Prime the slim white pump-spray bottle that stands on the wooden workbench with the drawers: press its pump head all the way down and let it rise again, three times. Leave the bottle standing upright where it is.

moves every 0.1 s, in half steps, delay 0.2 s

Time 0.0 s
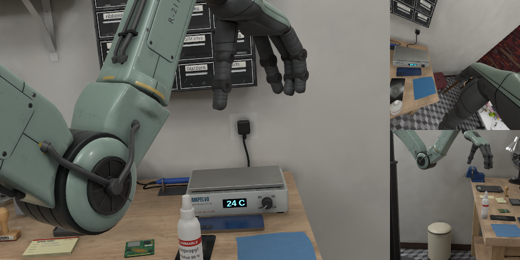C514 R517531443500600500576500565115t519487648i527625649m505626650r484626645e464538374

hold
Rt508504502i500504499m500501500
Rt544531501i502518492m500511498r500505499
Rt569567485i505534480m500527495r498514495
Rt561597460i506540471m500541486r496535482
Rt514603444i505528476m501543476r495535480
Rt480575455m501524484r496529479
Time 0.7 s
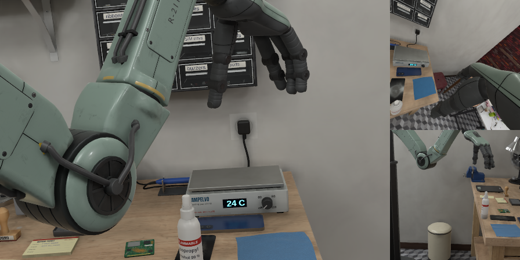C514 R517531443500600500576500565106t563515648i529642641m505638648r483632644e464538374

Rt477536478i501506493m501512489r498511491
Rt488510495i499502498m500504496r499503497
Rt497491508i492476519m499473517r500489509
Rt491474515i488435531m499416521r502440523
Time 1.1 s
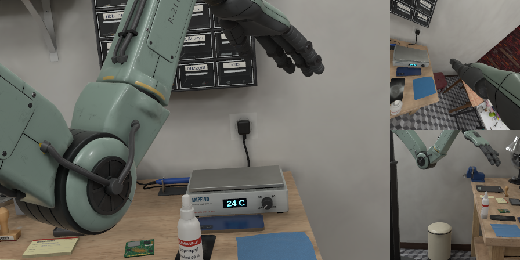C514 R517531443500600500576500565034t576619592i534667622m506678628r478670621e464538374

Rt478458513i492404525m501382482r507393498
Rt464448500i497422509m503408447r508397452
Rt466457494i501455497m502458449r505441441
Rt477473491r502485462
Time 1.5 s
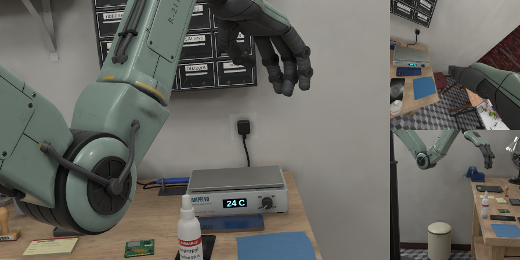C514 R517531443500600500576500565000t563597606i522606653m505595645r481607643e464538374

Rt489489494i500497499m501498492
Rt496497497i500498499m501499495r500500494
R490504500502498498500t498499498i500496499
R475510502507494495500i501495499m500500498
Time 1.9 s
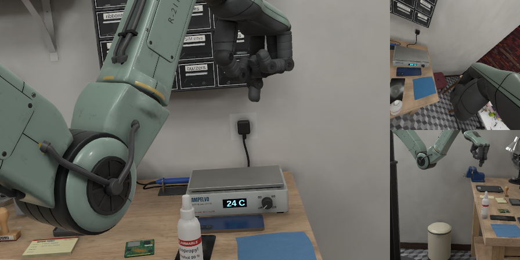C514 R517531443500600500576500565000t529554598i523562650m507553594r486548584e464538374

R459518506511488492500i501495499
R446524510516484488500i500498499
R437532512519482485500
R433540514521480485500
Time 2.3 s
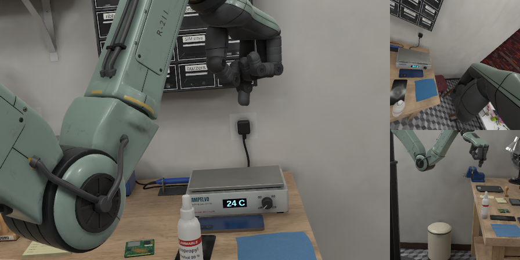C514 R513534444504600505572494569000t527553596i523558649m508552590r486548580e460543371

R433548516523478485500i500502501
R437554516523480485500
R444560520521480485500i500501501
R452566523521480485500
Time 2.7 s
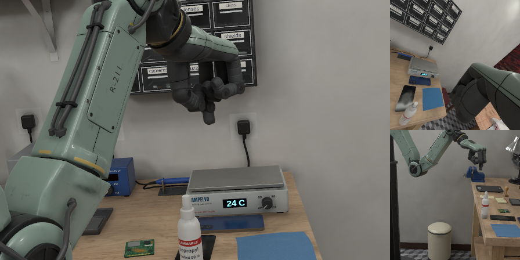C514 R499542448513597521559475577000t527553596i523557649m508552590r486548580e447555358

R464566523520482487500
R479564519518486491500
R491554517513488492500i500499500
R500542514509492495500i499500500
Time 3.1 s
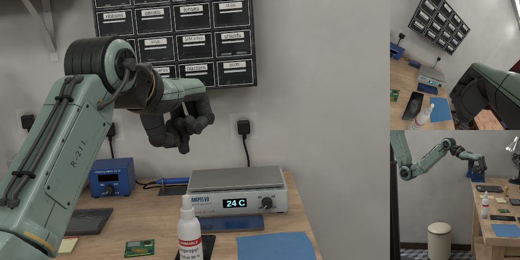C514 R488555454520591537544458579000t527553596i523558649m508552590r486548580e435563342

R503528509507494497500
R501518506
R501512504502498498500
Ri500501500
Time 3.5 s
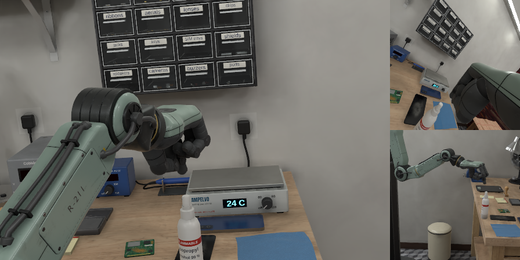C514 R487564457521587545537450578000t527553596i523557649m508552590r486548580e432565336

R500502500
hold
Ri500502501
hold
Ri500501500
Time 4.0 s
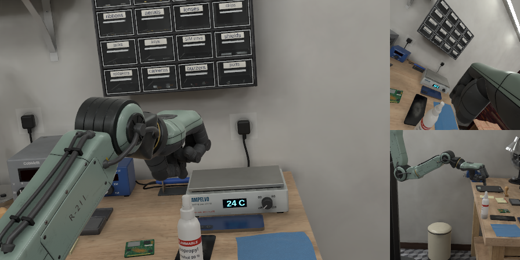C514 R488566458521586546536449578000t527553596i523557649m508552590r486548580e432565335

R501506504
R502514511
R502522512i499502501
R502528514
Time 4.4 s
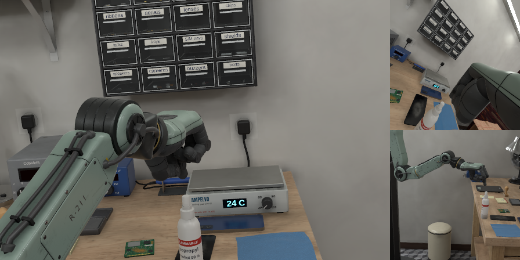C514 R488566458521586546536449578000t527553596i524557649m508552590r486548580e432565335

R502528511
R501524506i500501500
R500524500
R499524496
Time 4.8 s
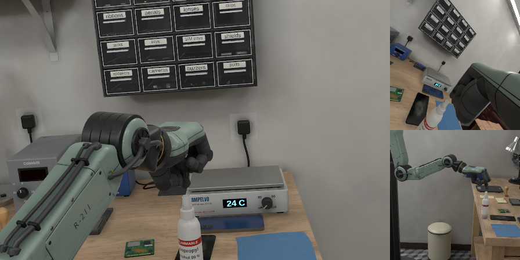C514 R488572461521586546536449578000t527553596i523558649m508552590r486548580e432565336

R499522496
R497526493
R499530496i500502501
R500530498
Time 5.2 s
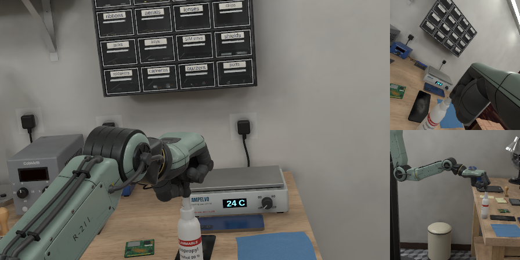C514 R488576461521586547535448578000t527553596i523558649m508552590r486548580e431565335

R500532498i500499500
Ri500496499
hold
hold
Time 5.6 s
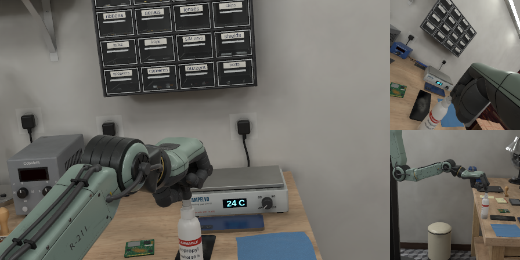C514 R488577460522585548535447577000t527553596i523563651m508552590r486548580e431566333

R502528502i501493498
R502514502i501492497
R503500505i501491497
R505488507
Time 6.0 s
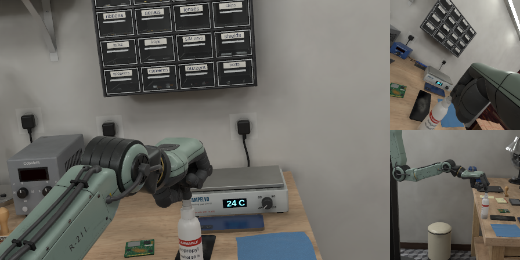C514 R487577460522585548535447577000t527553596i522562650m508552590r486548580e431566333

R503482507i501493497
R502486502i501494498
R500494500
R498512498i499503501
